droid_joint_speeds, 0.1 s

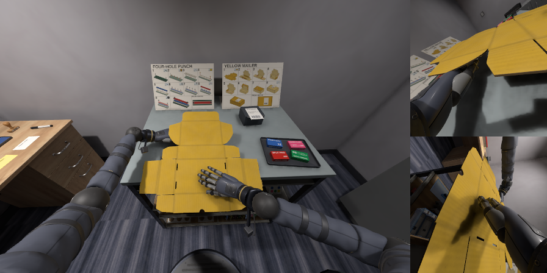R joints 16 50 -58 131 0 -40 -6, 424 -89 843, 69 -3 -72, 21 96 16, 30, tips 56 103 75, 27 144 96, 4 154 102, -18 145 98, -39 121 87. L joints 43 21 -24 55 88 -66 -73, 659 143 839, 15 -38 -91, -35 84 -41, 30, tips 55 -104 74, 27 -144 97, 5 -153 102, -18 -145 97, -40 -123 85. Torso joints 695. Base. Head -2 44. Camera 132 -4 1410, 72 -2 -69, -3 -100 0

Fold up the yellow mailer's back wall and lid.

[0.49, 0.06, -0.13, -0.01, 1.10, -0.27, -0.07, 0.69, 0.000, 0.000, 0.000, -0.002, -0.009, 0.012, 0.000, 0.000, 0.000, 0.000, 0.000, 0.000, 0.000, 0.000, 0.000, 0.00, 0.00, 0.00, 0.00, 0.00, 0.00, 0.00, 0.69, 0.000, 0.000, 0.000, 0.000, 0.000, 0.000, 0.000, 0.000, 0.000, 0.000, 0.000, 0.000, 0.000, 0.000, 0.000, 0.000, 0.000, 0.000, 0.00, 0.00, 0.00]
